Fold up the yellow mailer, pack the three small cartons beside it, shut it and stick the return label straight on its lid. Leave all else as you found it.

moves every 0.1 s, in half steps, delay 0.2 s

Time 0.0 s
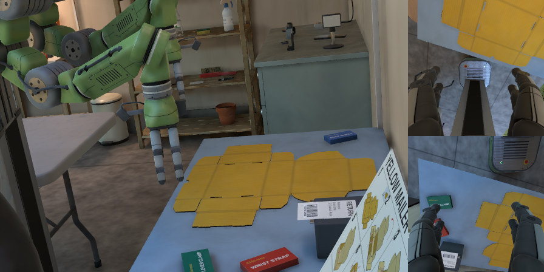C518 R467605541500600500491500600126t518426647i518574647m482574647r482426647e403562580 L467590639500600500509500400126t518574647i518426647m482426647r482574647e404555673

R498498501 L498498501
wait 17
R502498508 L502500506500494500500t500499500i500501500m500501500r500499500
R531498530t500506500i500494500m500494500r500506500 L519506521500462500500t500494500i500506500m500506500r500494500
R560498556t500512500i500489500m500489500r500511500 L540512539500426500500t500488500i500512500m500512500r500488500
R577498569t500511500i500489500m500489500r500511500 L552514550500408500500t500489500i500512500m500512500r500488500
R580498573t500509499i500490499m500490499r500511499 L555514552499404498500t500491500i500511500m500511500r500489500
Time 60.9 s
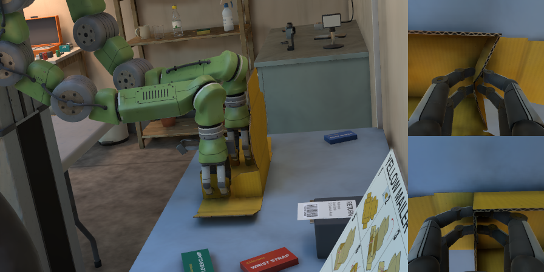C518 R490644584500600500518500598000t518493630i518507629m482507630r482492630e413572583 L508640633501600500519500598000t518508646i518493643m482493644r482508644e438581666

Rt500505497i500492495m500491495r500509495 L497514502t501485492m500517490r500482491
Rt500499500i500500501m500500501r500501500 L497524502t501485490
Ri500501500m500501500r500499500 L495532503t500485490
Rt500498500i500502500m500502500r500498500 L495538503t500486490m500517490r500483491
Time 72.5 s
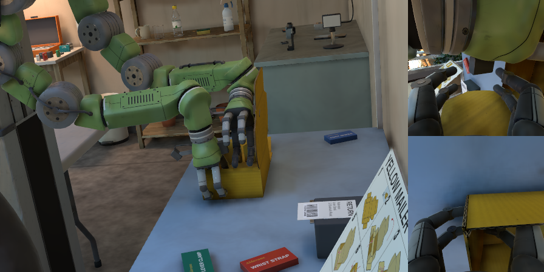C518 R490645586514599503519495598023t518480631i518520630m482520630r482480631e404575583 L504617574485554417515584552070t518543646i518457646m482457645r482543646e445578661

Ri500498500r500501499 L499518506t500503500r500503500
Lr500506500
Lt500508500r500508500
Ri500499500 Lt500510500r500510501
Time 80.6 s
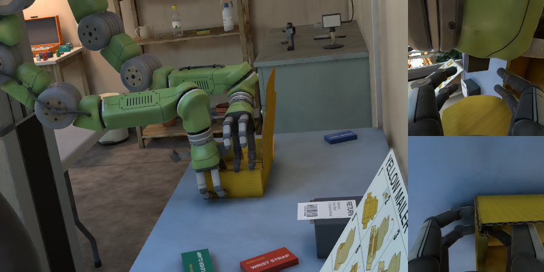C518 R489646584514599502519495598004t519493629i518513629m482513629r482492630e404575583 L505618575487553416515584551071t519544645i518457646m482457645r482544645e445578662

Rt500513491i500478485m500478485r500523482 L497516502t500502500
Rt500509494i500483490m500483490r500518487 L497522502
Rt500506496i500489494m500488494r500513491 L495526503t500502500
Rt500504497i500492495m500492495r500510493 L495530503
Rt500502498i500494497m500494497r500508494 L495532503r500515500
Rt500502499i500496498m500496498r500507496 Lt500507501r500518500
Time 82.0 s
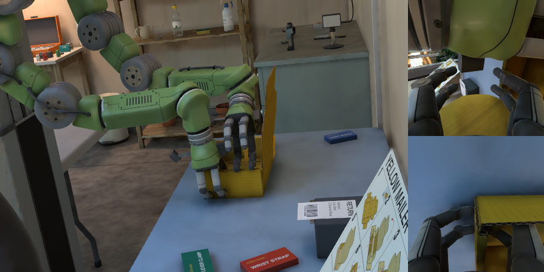C518 R489646585515599502519495598007t518491630i518514630m482513630r482491630e404575583 L505619575488553416515584552066t518539645i518457646m482457645r482538645e445578662

Lr500527498
Ri500499499m500499499r500502499 Lt500515500r500528498
Rt499500500i500499500m500499500r500500501 Lt500515499r500528497
Rt500499500i500501500m500501500r500499500 Lr500528497
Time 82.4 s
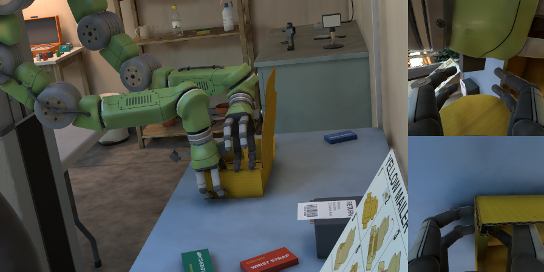C518 R489646585515599502519495598007t519491629i518514630m482514630r482491630e404575583 L505619575488553416515584552067t518541645i518457646m482457645r482540645e445578662

Rt500498501i500502500m500502500r500498500 L496532501r500528497
Rt500497500i500503499m500503499r500498499 Lr500528497
Rt500497500m500503499r500497499 Lt500514500
Rt500492500i500506500m500506500r500491500 Lr500528497
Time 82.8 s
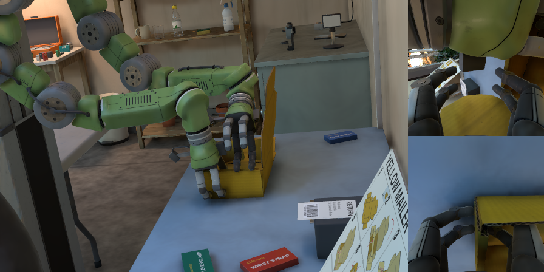C518 R488645585515599502519495598011t518489630i518516630m482516631r482489630e403575583 L505618575488553416515584552069t518542645i518457646m482457645r482541645e445578662

Rt500492501
Ri500503501m500502501 Lr500529497
Ri500499500
Rm500499500
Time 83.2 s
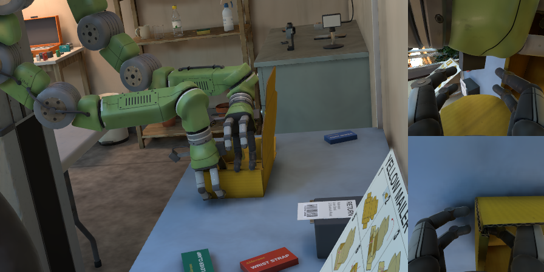C518 R489645585515599502519495598025t518480631i518521631m482520631r482481631e403575583 L505618575488553416516584551069t518542645i518457646m482457645r482542646e445578662

Rr500499500 Lr500529496
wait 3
L495536503t500513500
L494530502
L493518500
L493508497r500529496
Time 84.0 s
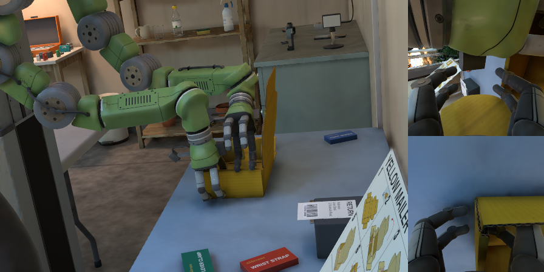C518 R489645585515599502519495598024t518480631i518520630m482520631r482480631e403575583 L505618575488553416516584551069t518542645i518457646m482457645r482542646e445578662

L492500496t500510500
L493492497t500507500r500524496
L494482502t500499501i500505500m500506500r500508500
L495482503t500477500i500525496m500525496r500471499
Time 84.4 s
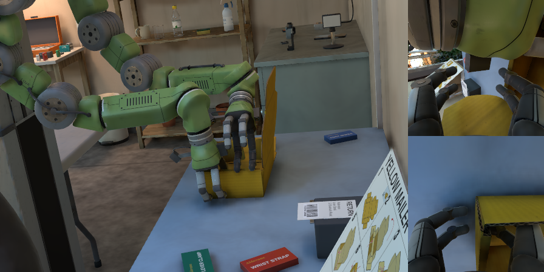C518 R489646584515599503519495598024t518480631i518520630m482520631r482480631e403575583 L505616574487553416515584551078t518552645i518457646m482457645r482552646e445578661

Lt500462495i500543487m500543487r500443491
L497494499t500460490i500546480m500545480r500438481
Lt500511500i500478503m500478503r500512500
hold
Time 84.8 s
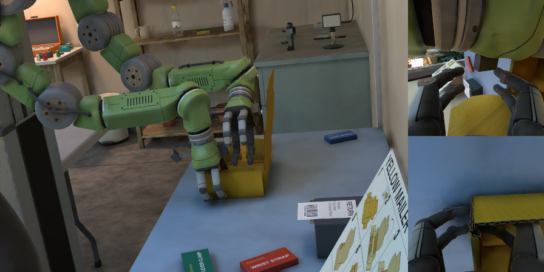C518 R489646585515599502519495598024t518480631i518520630m482520631r482480631e403575583 L505614574487553416515585551021t518524644i518488639m482488639r482520642e444578662

Ri500500501 Lm500463510
hold
hold
L497500502r500501500
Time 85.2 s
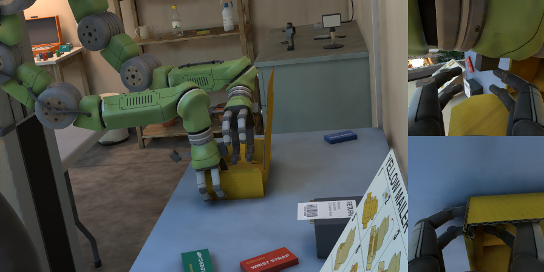C518 R489646585515599503519495598024t518480631i518520631m482520631r482480631e403575583 L505614574486553416515585551067t518542646i518459645m482459645r482542645e444578662

R497500502
hold
Ri500499499
hold
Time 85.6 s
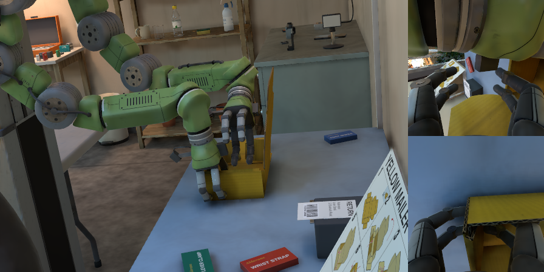C518 R489646585515599502519495598024t518480631i518520631m482520631r482480631e403575583 L504614574486553416515585551069t518543645i518458645m482457645r482543645e444578662

hold
L501508494500498500500
R496498501 L503516491500496500500
L503520493500496500500
L500518500
L499516506
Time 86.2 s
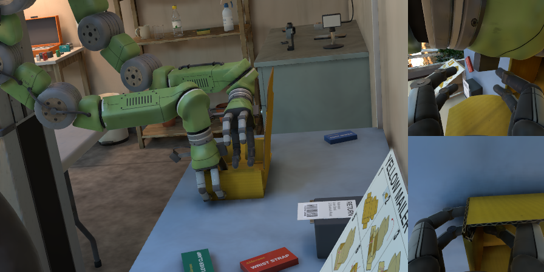C518 R489646585514599502519495598024t518480631i518520631m482520631r482480631e403575583 L505616573488553416514585551069t518543645i518458645m482457645r482543645e444578661

L500516507
L499514506r500503500
R500500500 Lt500504500
L498510501t500506500r500507501
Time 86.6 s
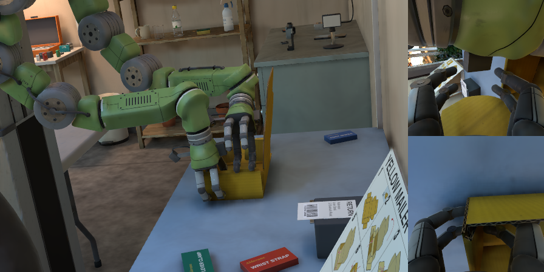C518 R488646585515599502519495598025t518480631i518520631m482520631r482480631e403575583 L505618573489553416514585551065t518539645i518458645m482457645r482538645e445578661

Lr500509501
Rt501501499 Lt500508501r500510501
Lt500508501r500511501
Rm500497500r500503500 Lt500509501r500512501
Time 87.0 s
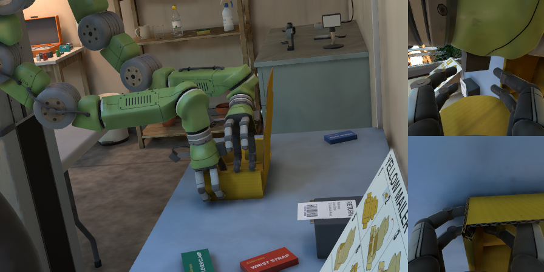C518 R488646585515599502519495598024t518480631i518520631m482520631r482480631e403575583 L505618573489553416513585551066t519539645i518458645m482457645r482538645e445578661

Rt499500500m500495500r500505500 L497508502t500509500r500512500
R501500497m500495500 L497508502t500509500r500512500
R499500496t499504498i500494497m500495497r500505497 L497506499t500509500r500512500
R499500496t500512494i500482491m500484490r500516490 Lr500512500
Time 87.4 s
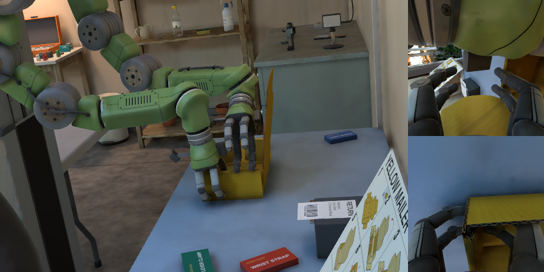C518 R489646585515599502519495598024t519480630i518520630m482518631r482482631e403575583 L505618573489553416513585552068t519541645i518458645m482457645r482540646e445578661

R499498496t500518489i500474483m500474481r500525482
R499498496t500516490i500476483m500475481r500526481 L497508502r500511499
R498496497t500512494i500481488m500480486r500522485
R498496497
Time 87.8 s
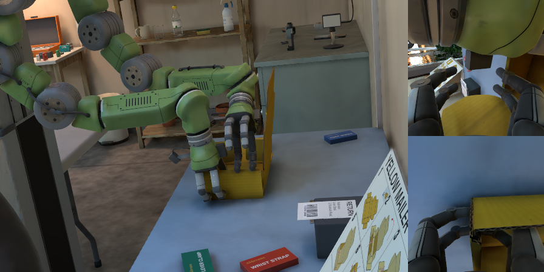C518 R488646583514599502519495598006t518488626i518510626m482510627r482489627e403575583 L506618573489553416514585552070t519544645i518458645m482457645r482543646e445578661

hold
R499496498t501511493i500481486m500479485r500521484
Rt501511492m500479484r500521483
Lt499505500r500509500
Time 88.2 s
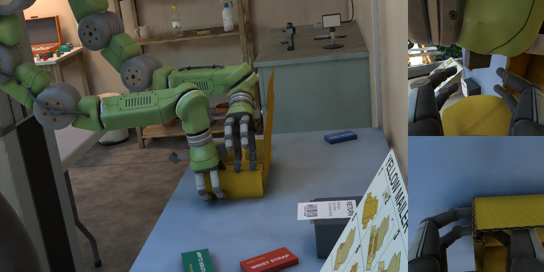C518 R488646583514599502519495598005t518489627i518510627m482511628r482489628e403575583 L506618573489553416514585551071t519544645i518458645m482457645r482544645e445578661

hold
Lr500508500
Lt500504500
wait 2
Rt499508494i500484489m500483488r500517487 L496516505
Rt499504497i500490493m500488493r500512492 L495524506t500504500r500508500
Rt499500499i500495497m500494496r500506495 L496530508r500508500
Rt500498500i500498498m500497498r500504497 L496532508r500510500
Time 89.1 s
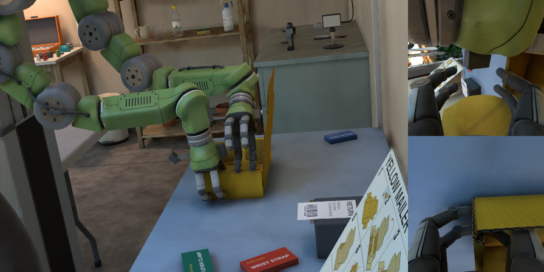C518 R488646583514599502518495598005t519489627i518510627m482510628r482489628e403575583 L506618573489553416514585551069t518542645i518458645m482457645r482542645e445578661

Rt500497501i500501500m500499499r500502498 L496530505
Ri500502500m500501500r500500499 L494528502t500512500r500515500
Rt500498501i500502500m500501499r500499499 L494526502t500514500r500518500
Rt500503501i500497500m500495499r500504500 Lt500516500r500520500
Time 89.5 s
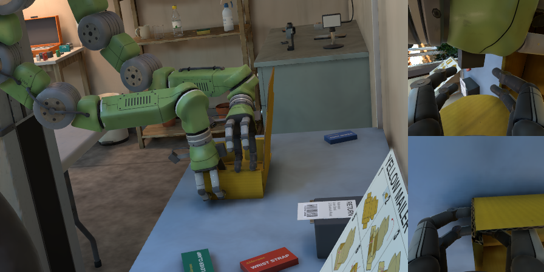C518 R488646583515599502519495598009t518486628i518511627m482511628r482489628e403575583 L506619574489553416514585552063t518536645i518458645m482457645r482536645e445578661

Rm500495499r500504500 Lt500517500r500521500
Ri500497500r500503500 Lt500518500r500522500
Ri500498500m500497499 Lt500518500r500523500
Lt500519500r500524500
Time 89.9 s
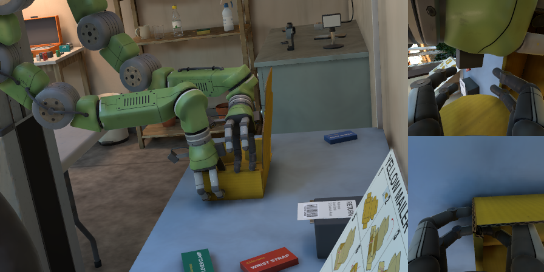C518 R488645583515599502519495598007t518488629i518511628m482511629r482489629e403575583 L506619573490553416514584552064t518538645i518458645m482457645r482537644e445578661

Lr500524500
Rr500502500 Lt500519499r500525499
Rt501500500i500499500m500498499r500501500 Lt500519499r500525499
Rt501500500m500499500 L497524502r500525499
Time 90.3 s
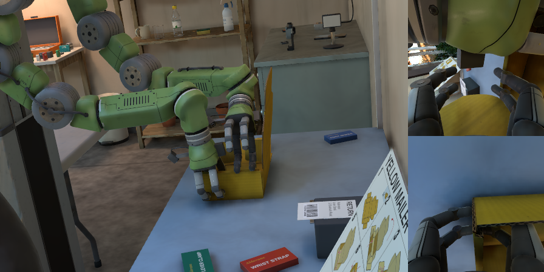C518 R488645583515599502519495598007t518488629i518511629m482511629r482489629e403575583 L506619573490553416514584552067t518540645i518458645m482457645r482539645e445578661

Rt499500500i500499500m500499500r500500499 L497518502t500519499r500526498
Rt499500500i500499500m500499500 L497514502
L497512502
L497508502t500514499
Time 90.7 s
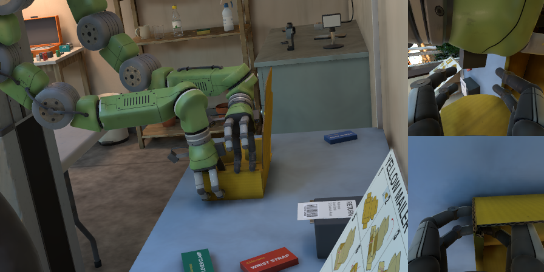C518 R488645583515599502519495598007t518488629i518511629m482512630r482489628e403575583 L505618573490553416514585552072t518545645i518458645m482457645r482544646e444578661

Ri500499500r500501501 L497506502t500511499
L498508504t500508499r500517498
Lt500506499r500514498
Ri500499499 Lt500503500r500512498
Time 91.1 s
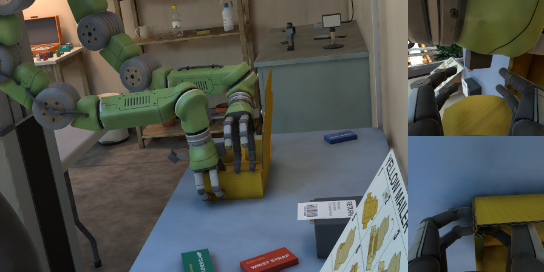C518 R488645583515599502519495598008t518488629i518512629m482512630r482489629e403575583 L505617572489553416514585551077t518550645i518458645m482457645r482550646e445578661

Rm500498499 Lt500502500r500511498
Lt500501500r500510498
Lt500500501r500509499
Rr500501499 Lt500499500r500509499
Lt500498500r500509499
Rt500498500i500500499m500500499r500499499 Lt500498500r500508499
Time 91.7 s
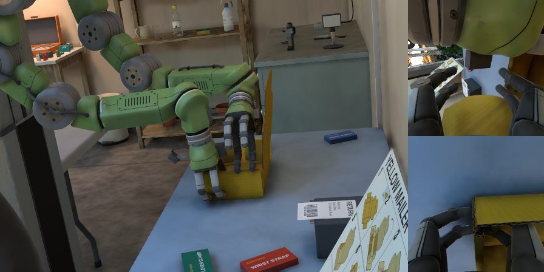C518 R488646583515599502519495598008t518488629i518512629m482512630r482489629e403575583 L505617572489553416514585551074t518547645i518458645m482457645r482547645e445577661

Ri500501499 L498508504t500497500r500508499
Rr500499500 L498510504t500497500r500508500
Ri500501500r500499500 Lr500508500
Rm500501500 L498508504t500498500r500508500
Ri500500501
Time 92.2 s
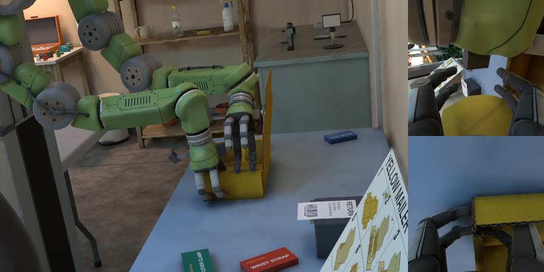C518 R488646583515599502519495598010t518486629i518513628m482513629r482488629e403575583 L505618573489553416514585551071t518544645i518458645m482457645r482544645e445578661

hold
hold
Rm500499500 L497512502
L498516504r500509500
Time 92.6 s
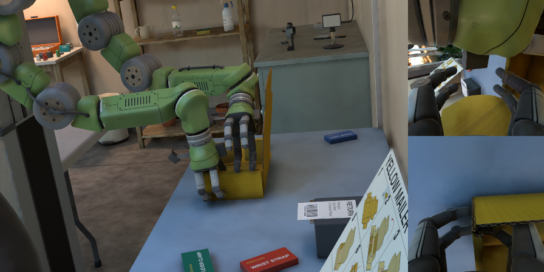C518 R488646583515599502519495598011t518486629i518513629m482514629r482487629e403575583 L505618573489553416514585551069t518543645i518458645m482457645r482543645e445578661

L496520505
L496524505
L496528505t500503500r500513500
L496530505t500505501r500515500
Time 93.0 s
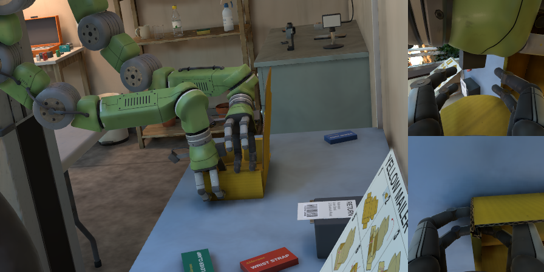C518 R488645583515599502519495598011t518486629i518513629m482513629r482487629e403575583 L506619573489553416514585551065t518538645i518458645m482457645r482537645e445578661

Rm500499500 Lt500508501r500518500
Rr500501500 Lt500511501r500521500
Lt500513501r500523500
Lt500514501r500525500
Lt500516501r500526500
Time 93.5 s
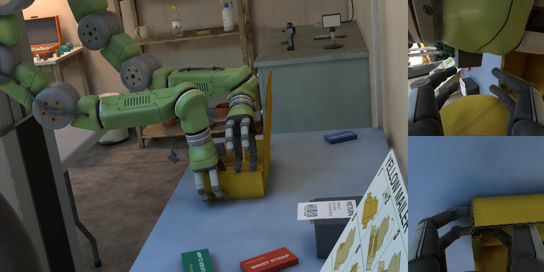C518 R488645583515599502519495598011t518486629i518513629m482513630r482487629e403575583 L506619574490553416514584552062t518536645i518458645m482457645r482535645e445578661

Lt500517501r500527499
Rt500498500i500503500m500502500r500498500 Lt500517500r500528498
Rt500495500i500506500m500506500r500494501 Lt500518500r500528498
Rt500495501i500506501m500507501r500492502 L492530503t500518499r500529497
Rr500495501 Lt500518500r500529497
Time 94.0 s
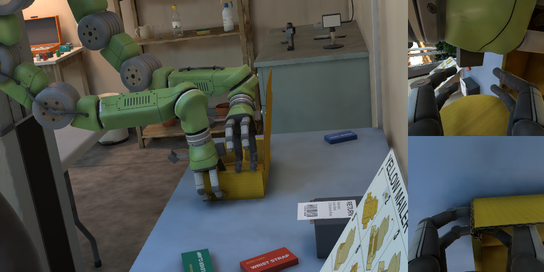C518 R488645583515599502519495598013t518485629i518514629m482514630r482487629e403575583 L506619573490553416514585551065t518539645i518458645m482457645r482538645e445577661

Rm500502501 Lt500518499r500529497
Rt501499500i500501501r500499500 Lt500518499r500529497
Lt500518499r500529497
Lt500518499
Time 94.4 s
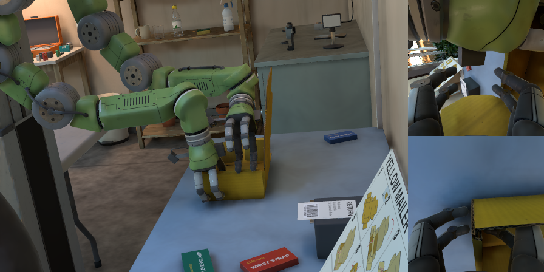C518 R488645583515599502519495598023t518480630i518519630m482520631r482480630e403575583 L506618573490553416514584552068t518541645i518458645m482457645r482541645e445577661

Lr500529496
L493524505t500518500r500529496
L492514503t500518500r500529496
L493504500r500528496
L493496500
L492488503t500510499r500521496
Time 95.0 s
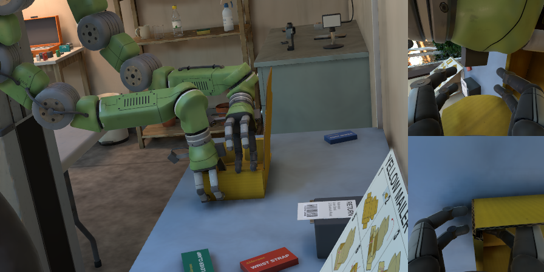C518 R488646583515599503519495598023t519480630i518520631m482520631r482480630e403575583 L506617572489553416514584552074t518547646i518458645m482457645r482547645e445577661

L493482505t500505499r500515497
L495486503t500497500r500508499
Lt500488501r500500501
Rm500499499 L497498502t500487500r500493501
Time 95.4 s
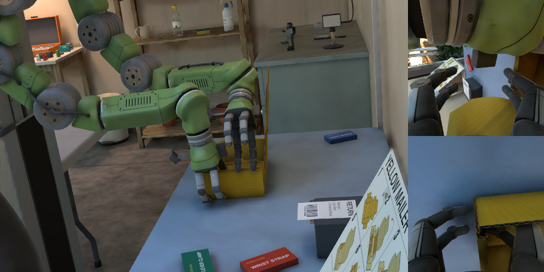C518 R489646583515599502519495598023t519480630i518520631m482520631r482480630e403575583 L505614572488553416514584552085t518558645i518457645m482457645r482564643e444577661

Lt500490500r500489501
Lt500495500r500484501
Lr500485501
hold
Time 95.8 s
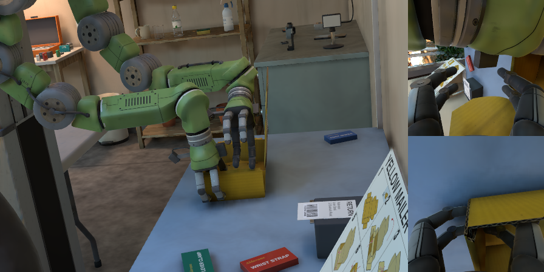C518 R488646583515599502519495598024t519480630i518520631m482520630r482480630e402575583 L505614572488553416513585551071t518544645i518457645m482457645r482556644e444577661

Rt500503500i500497500r500502500 L500500500500498500500
R499500498500496500500t500505500i500495500r500505500 L503508501500492500500
R501500497500494500500t500500501i500495500 L504516499500486500500
R501500497500494500500i500500499m500501500r500505500 L501516502500488500500r500499500
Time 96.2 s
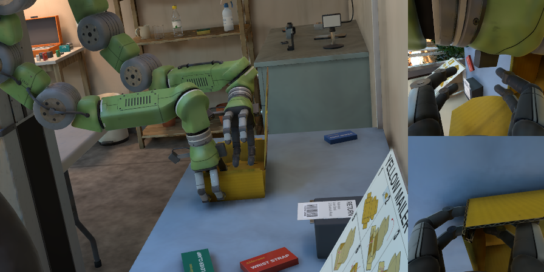C518 R488646583515599502519495598022t519481630i518519631m482520630r482481630e402575583 L506614572489553416513585551070t518543645i518457645m482457645r482544645e444578661

R502500499500494500500i500501499r500505500 L499510503
R502500499500492500500t500500499i500498499m500499500r500501500 L499510503
R502500496500492500500t500503498i500494498m500496499r500503498 L499510503
R502500496500492500500t500505497i500490496m500492497r500506496
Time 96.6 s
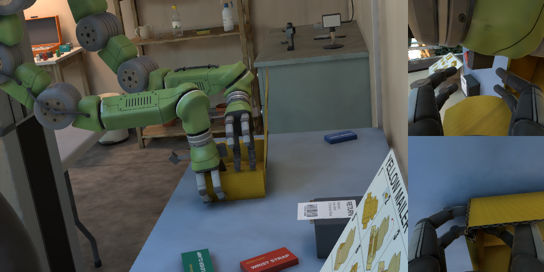C518 R489646582514599503514495599022t519481631i518518631m482521630r482486631e403575582 L506617572495553415509585552070t518543645i518457645m482457645r482543645e442579662

R501498497500494500500t500505498i500490496m500492497r500507496
R500498500
Rt500503499i500493497m500496498r500507497
Lr500502500
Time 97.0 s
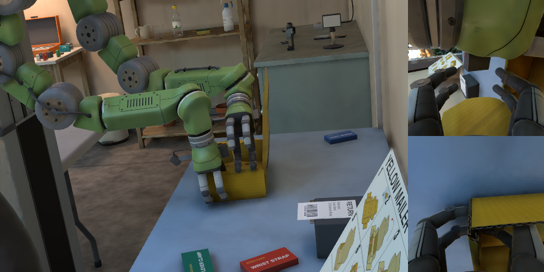C518 R489646581514599504509495599010t519486628i518512629m482513628r482488629e404575582 L507618573495553415509585552069t518542645i518457645m482457645r482542645e442579662

Rm500498500
Lt500501500
Ri500496498 Lr500503501
Rr500506498
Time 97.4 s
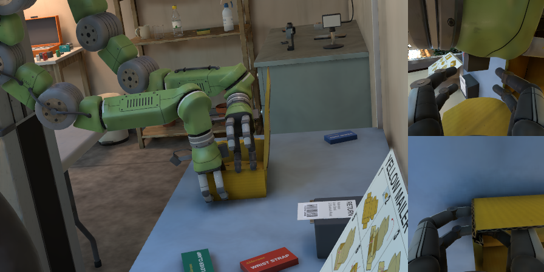C518 R489646581514599504509495599007t519487628i518510629m482512628r482489629e404575582 L507618573495553415510585552069t518543645i518457645m482457645r482542646e442579662

hold
Lr500503500
Rt500501500
Rm500499499
L497508502r500504500
L497514502
L498520504
R500498500500498500500i500495497r500506497 L496524505r500506500
L496528505r500509500
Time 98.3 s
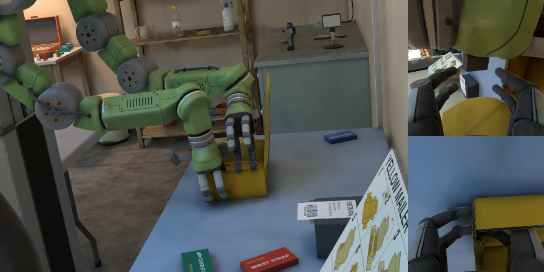C518 R489646581514599504509495599007t519488628i518510629m482512628r482489629e404575582 L507618573495553415510585552067t518540645i518457645m482457645r482539645e442579662

R500498500 L498530504t500507500r500512500
L497528502t500510501r500515501
Lt500513501r500518501
Rr500506496 Lt500515501r500521501
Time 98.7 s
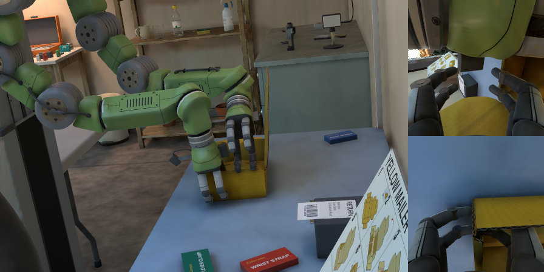C518 R489646581514599504509495599007t519488628i518510629m482512628r482489629e404575582 L507620574496553415510584553061t518534644i518457645m482457645r482533644e442579662

Lt500517501r500523501
Rm500499500 Lt500519501r500525501
Lt500520501r500526500
L498528501498502501500t500520500r500527500
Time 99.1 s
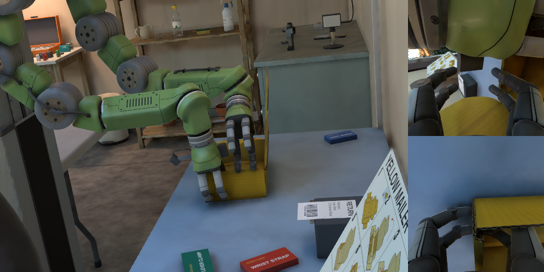C518 R489646581514599504509495599007t519488628i518510629m482512628r482489629e404575582 L507619574496553416509584553063t519536645i518457645m482457645r482535645e442579662

Lt500521500r500528499
Lt500521500r500529499
Lt499522499r500529498
Ri500496498r500505497 L497530502t499522499r500530497
